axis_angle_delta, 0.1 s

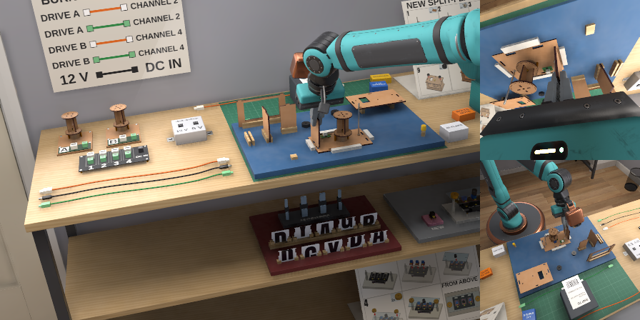R 478 462 99, 36 14 -92, -34 94 0, 3. Camera -995 382 808, 86 17 -48, 15 -99 -8

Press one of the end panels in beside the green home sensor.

position: 0.0 0.0 -0.3; rotation: 0.80 -0.60 0.03 0.1; gripper: 0.0
